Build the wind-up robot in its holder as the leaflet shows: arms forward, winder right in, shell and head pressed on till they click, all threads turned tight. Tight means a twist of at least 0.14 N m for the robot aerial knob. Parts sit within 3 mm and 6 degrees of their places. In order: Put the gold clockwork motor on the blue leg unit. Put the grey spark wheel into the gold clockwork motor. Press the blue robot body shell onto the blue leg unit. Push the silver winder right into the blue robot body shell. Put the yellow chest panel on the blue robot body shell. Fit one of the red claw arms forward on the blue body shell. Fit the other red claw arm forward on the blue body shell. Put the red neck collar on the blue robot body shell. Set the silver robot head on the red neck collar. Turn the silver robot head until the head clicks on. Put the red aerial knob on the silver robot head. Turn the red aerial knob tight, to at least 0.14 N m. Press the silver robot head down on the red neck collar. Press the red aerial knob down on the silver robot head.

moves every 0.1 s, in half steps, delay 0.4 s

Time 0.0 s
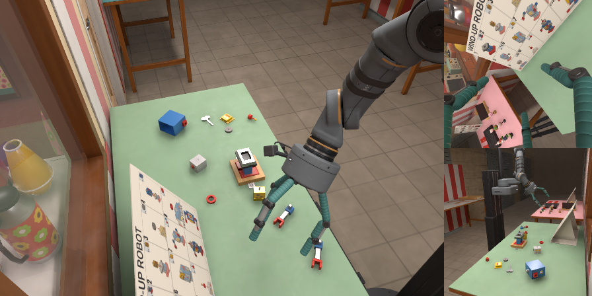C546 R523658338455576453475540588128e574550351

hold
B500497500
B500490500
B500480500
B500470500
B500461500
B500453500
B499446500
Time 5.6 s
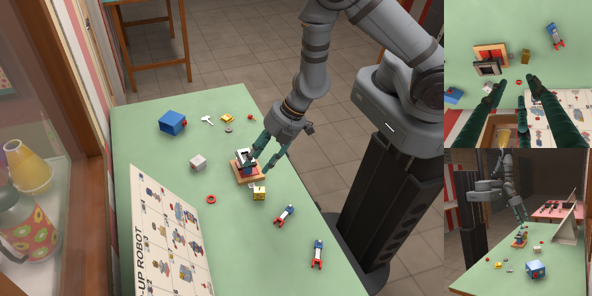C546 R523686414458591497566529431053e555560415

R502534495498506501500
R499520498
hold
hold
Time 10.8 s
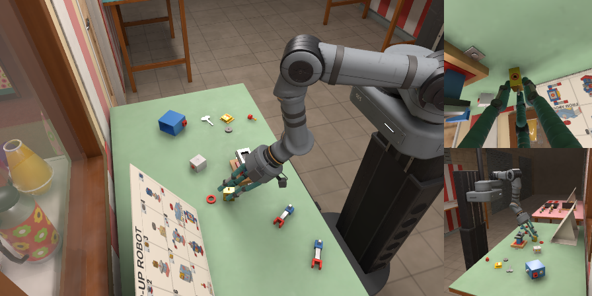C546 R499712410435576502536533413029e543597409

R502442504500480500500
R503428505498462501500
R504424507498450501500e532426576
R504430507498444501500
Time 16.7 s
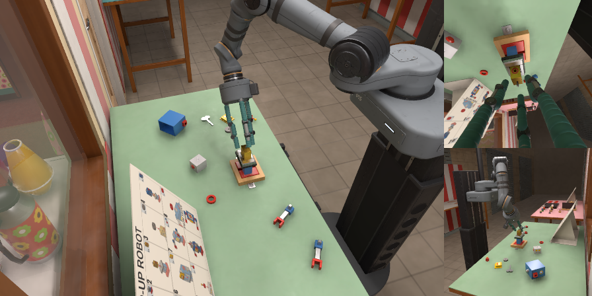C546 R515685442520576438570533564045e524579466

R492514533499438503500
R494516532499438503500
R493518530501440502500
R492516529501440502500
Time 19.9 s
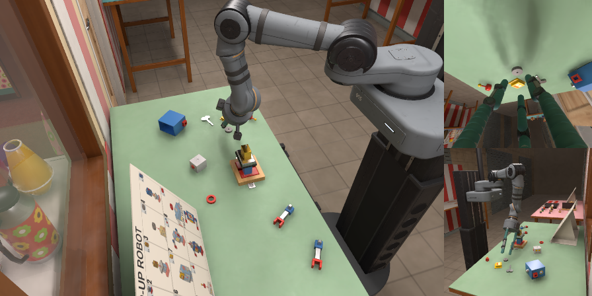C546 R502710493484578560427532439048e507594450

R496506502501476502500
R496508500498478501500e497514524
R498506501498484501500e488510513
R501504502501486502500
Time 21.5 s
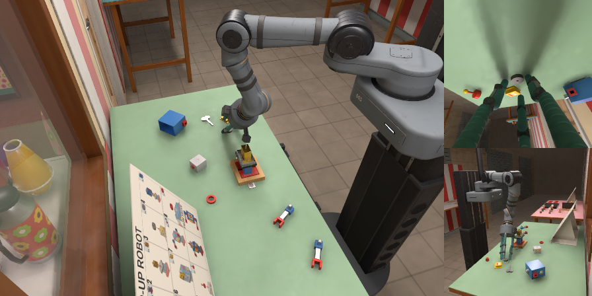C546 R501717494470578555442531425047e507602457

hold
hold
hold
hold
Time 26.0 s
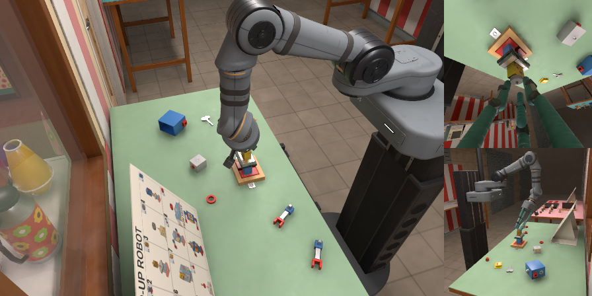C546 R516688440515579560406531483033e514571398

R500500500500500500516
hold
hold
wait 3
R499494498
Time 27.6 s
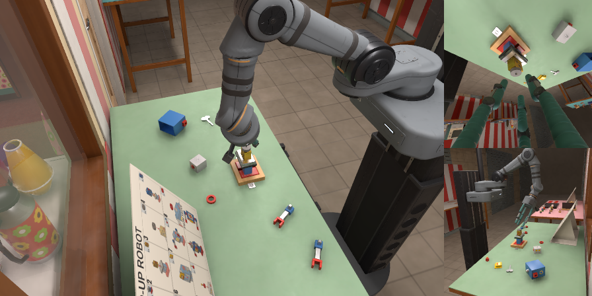C546 R515677437515579559406530483049e521559397

hold
hold
B500498500
B500491500
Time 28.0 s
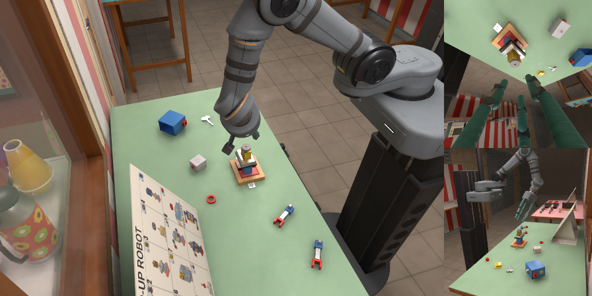C546 R515672437515579559406531483049e522557398

B500481500
B500471500
B499461500
B499453500
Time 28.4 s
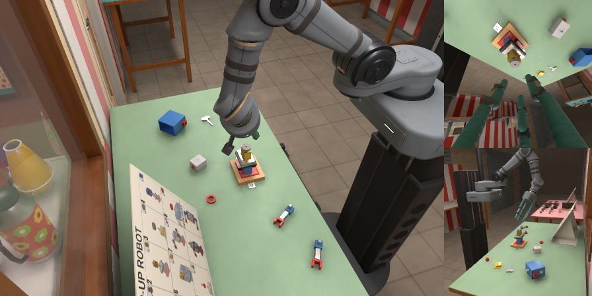C546 R515672437515579560406531483049e522557399

B500446500
B500441500
B500437500
B500434499
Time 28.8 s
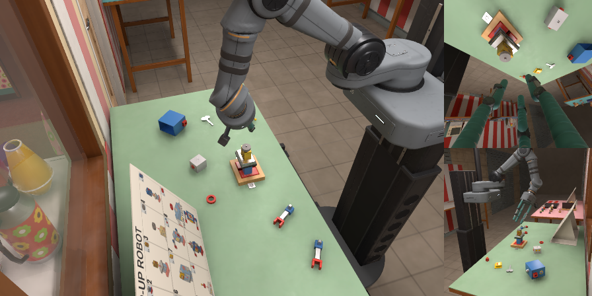C546 R512672448515579560406531483049e519557409

B499432499
B499432500
B500434500
B500437500
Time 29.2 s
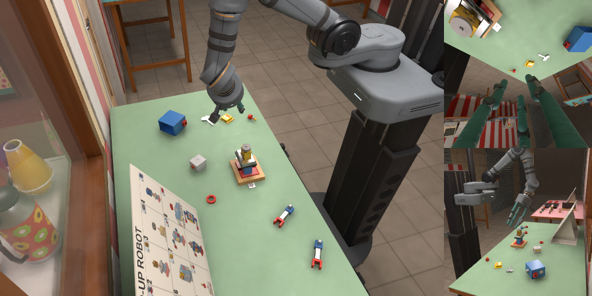C546 R504672476515579560406531483049e510557441

B500442500
B500448500
B500455500
B500463500
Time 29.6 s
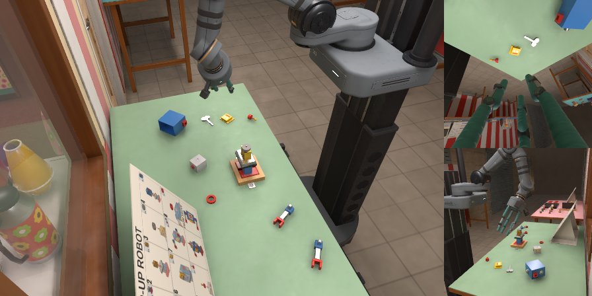C546 R496672505515579559406531483049e502557469

B500473500
B500482500
hold
hold
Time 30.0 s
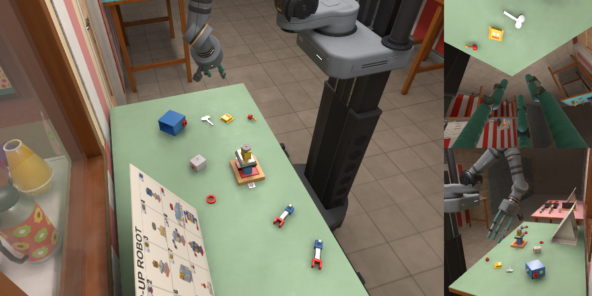C546 R489672526515579559406531483049e496557488

hold
hold
hold
hold
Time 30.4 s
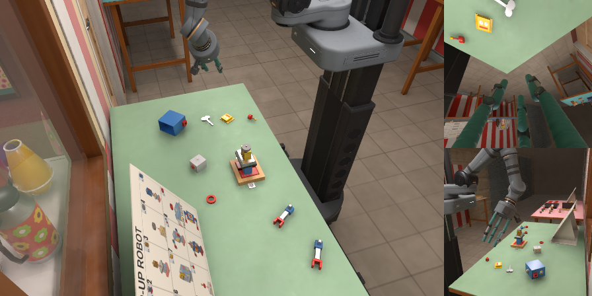C546 R488672532515579559406531483049e495557493

hold
hold
R490506494493498495540
R478512489485496488540
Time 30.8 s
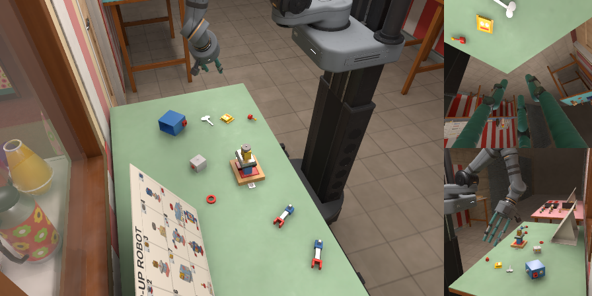C546 R488672532515579560406531483049e495557492

R472516485477494480540
R469518484469492478540
R472516485462492479540
R472516485457490481540
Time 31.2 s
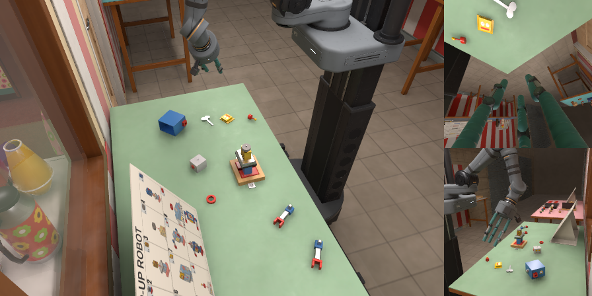C546 R487672531516580558407532482050e495557493

R473516487452490484536
R474514489449490488500
R474512489445490494500
R476514488443490498500
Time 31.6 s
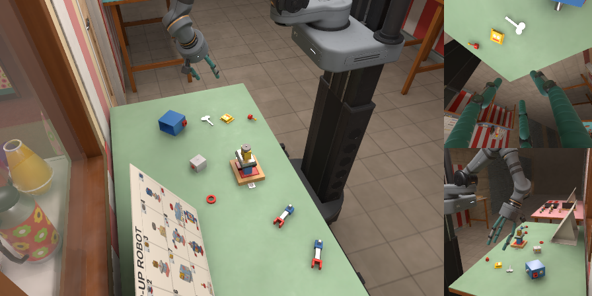C546 R480676527528588538415541467085e490560505

R478514489443490502500
R478514489441490508500
R477512489442492514500
R478512491442494518500
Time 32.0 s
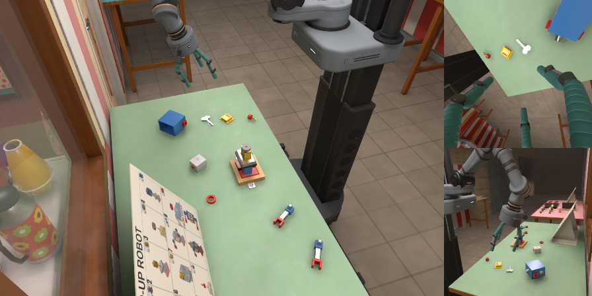C546 R475679525533594510421534448116e487562517

R479514490445494524500
R481514489447496529500
R481512489452500533500
R481514489456502536500
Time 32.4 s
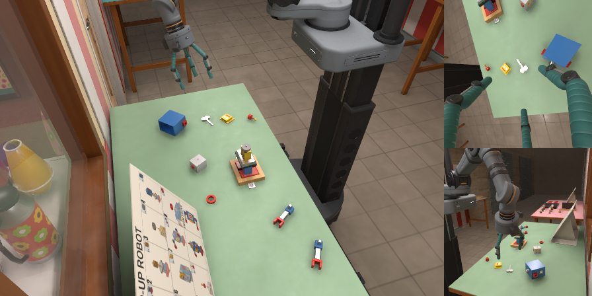C546 R470682521529591469426500433117e484569539

R483514488460504541500
R482514487465508542500
R482514487475510544500
R481516485482512545500
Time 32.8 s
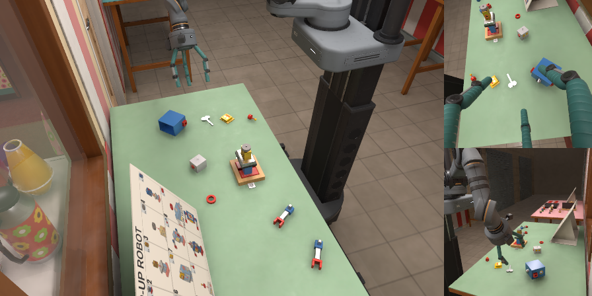C546 R466685519511577438433459438117e485578556

R479518481489514544500
R477518480496516545500
R474520475505514540500
R472524472510512533500
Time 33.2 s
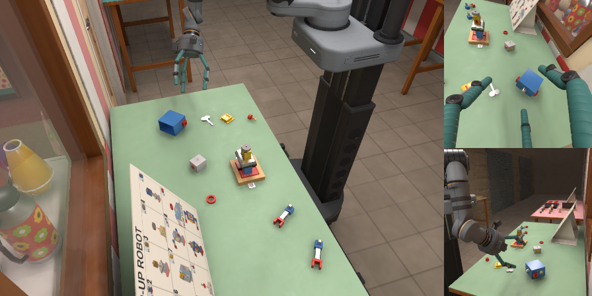C546 R462688516489562423447430451117e487586564

R473524469507508519500
R479522472
R487512484
R497504495500500500500
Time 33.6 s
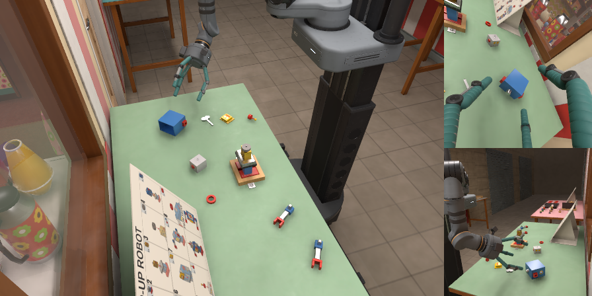C546 R456691512462551423469415459117e489595566

R500500500
hold
R498502496
R492510484
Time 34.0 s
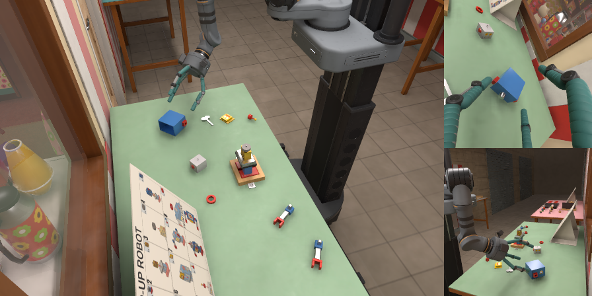C546 R451696507455550426475413457117e487600560

R486518471
R482522469
R483520471501502502500
R484518472
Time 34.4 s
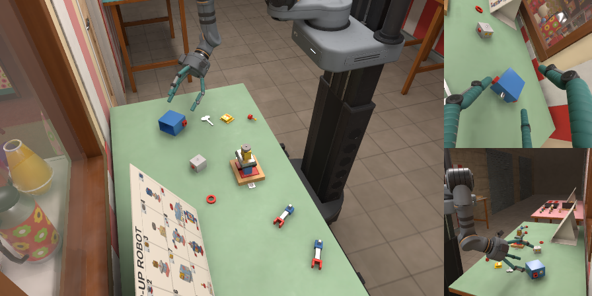C546 R451696506455550426475413457117e486601558

R485518474
R485518474500500500500
R485516474
R486512482
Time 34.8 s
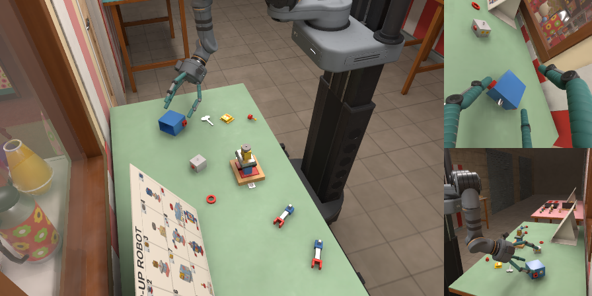C546 R448701499455550426475413457117e484605551

R492508488
hold
hold
hold
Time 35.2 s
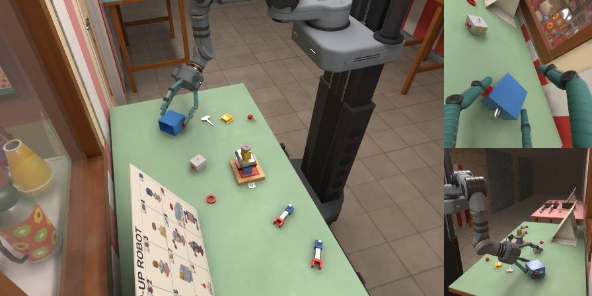C546 R444704494455549426475413457117e482609546

R500500500500500500460
R500500500500500500460
R500500500500500500460
R500500500500500500460
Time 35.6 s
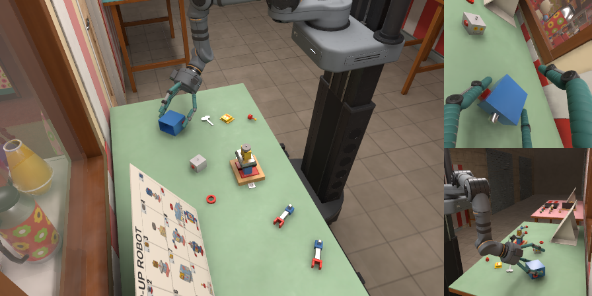C546 R443705493455550426475413457117e482609545

R500500500500500500460
R500500500500500500460
R500500500500500500460
R500500500500500500460
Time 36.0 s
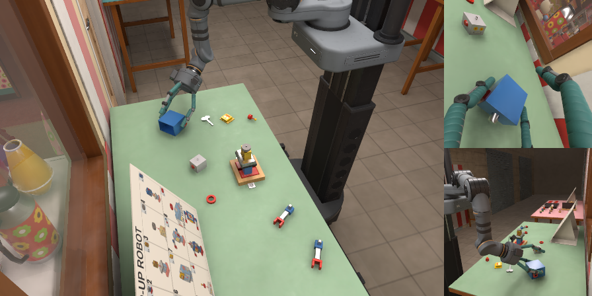C546 R443705493455550426475413457101e482609545

R500500500500500500460
hold
hold
hold
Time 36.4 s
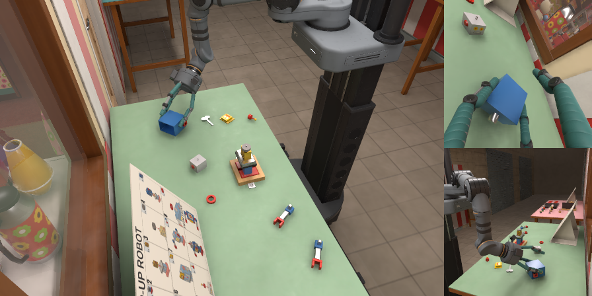C546 R443705493455550426475413457090e482609545

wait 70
R500498500
R502484499
R506468495499500498500
R524452481491496487500
R541444466482492473500
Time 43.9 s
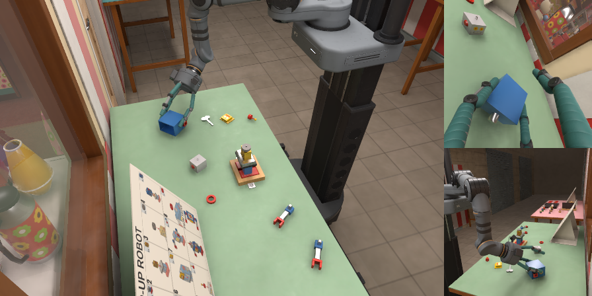C546 R443705493455550426475413457089e482609545

R549448455476486461500
R551458450476484452500
R546470450482482446500
R542478450489482447500
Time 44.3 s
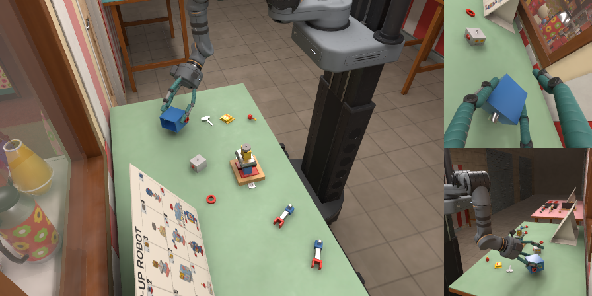C546 R448696489461550422467414461089e481600544

R540484451498484447500
R536486452505484448500
R536490452512484449500
R538494451520486452500
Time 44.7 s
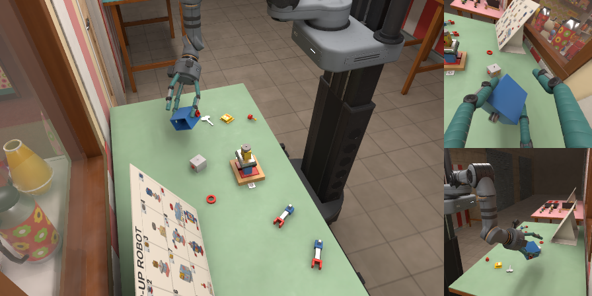C546 R458688478491548413440427466089e478595539

R540496451528488454500
R542496450534490456500
R545496452540492459500
R547498456544492464500
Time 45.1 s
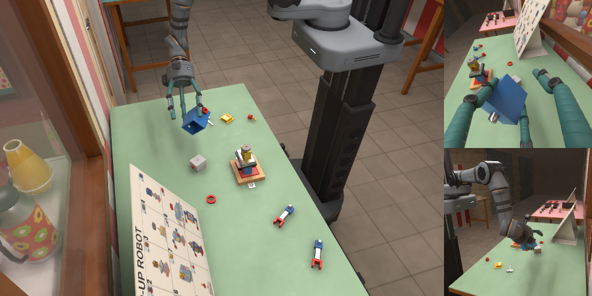C546 R465687469517552417424454455089e477594530

R546496459549494468500
R549494459552496474500
R552494460555498481500
R553492462556500487500
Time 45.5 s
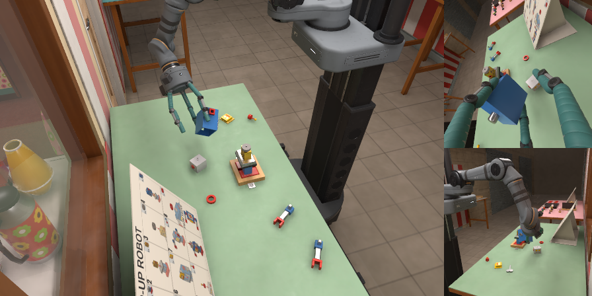C546 R475686459542564435419494442089e477590513

R553486464557502493500
R556482465557502498500
R561478460558502504500
R561476458556504509500
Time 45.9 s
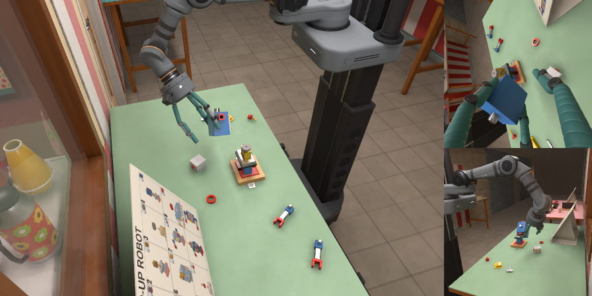C546 R487684450556577468422535447089e484585487

R559482461545502513500
R550494466530502511500
R531512477516502505500
R515524490
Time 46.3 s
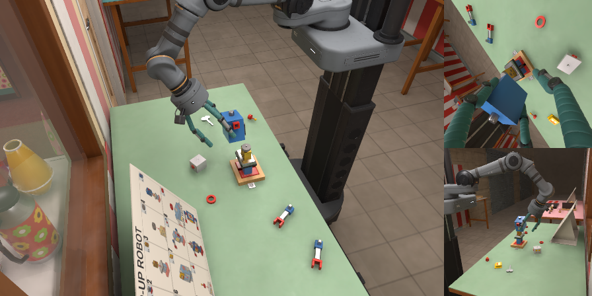C546 R497681442554584498421550466089e493580471

R505518497
R502506499498500501500
hold
hold
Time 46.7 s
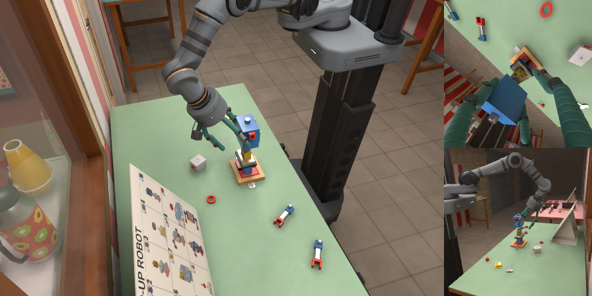C546 R506682436548586515417550477089e504579455

hold
hold
hold
hold
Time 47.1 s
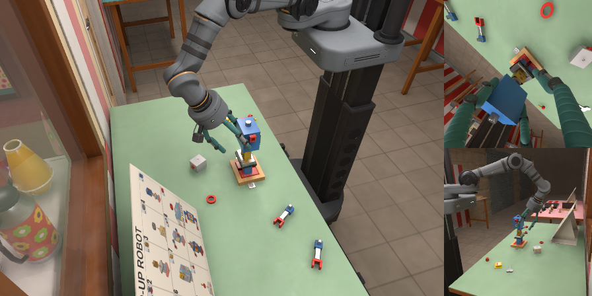C546 R507682436548587514416550477089e504579455

hold
hold
hold
hold
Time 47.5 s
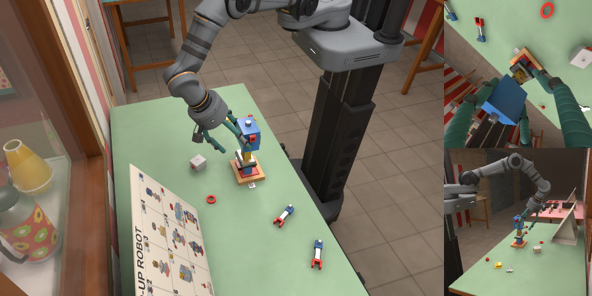C546 R507682436548587514416550477089e504579455

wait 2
R496508502
R494518501
R496540500
R498556501501500502500
R500554500
R499538498
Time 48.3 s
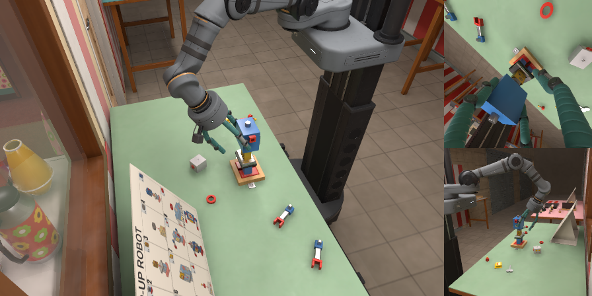C546 R506684436548587514417550477089e503581455

R500518500
hold
R500500500
hold
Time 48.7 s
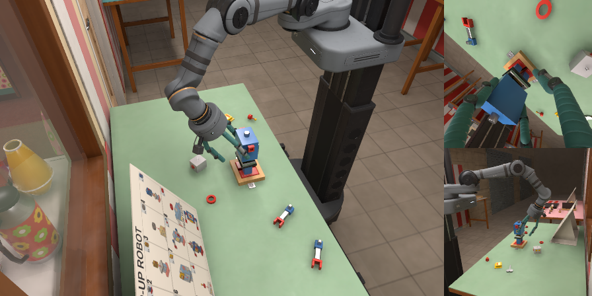C546 R506694436548587515416550477089e502588453

hold
hold
R500500500
R500502500
R500506500
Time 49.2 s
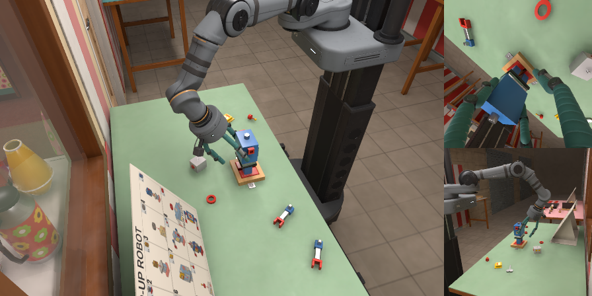C546 R506696436547587514416549477089e502589453

R500508500
R500510500
R500510500499500498500
R499512498
R499514498
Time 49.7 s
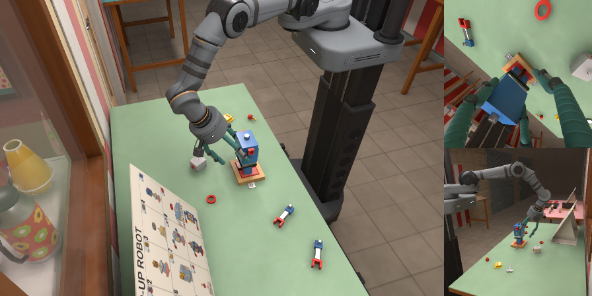C546 R506697436547587515416549477089e502590453

R499508498
R500500500500500500500
hold
hold
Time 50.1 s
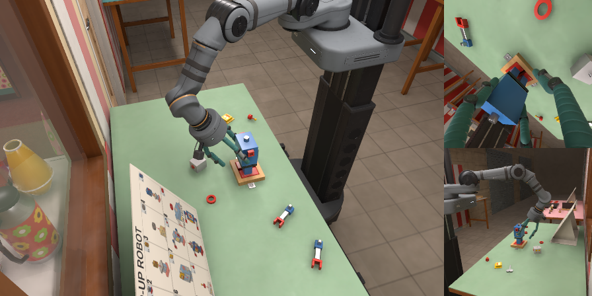C546 R506699436548586515417550477089e502593453

hold
hold
hold
hold
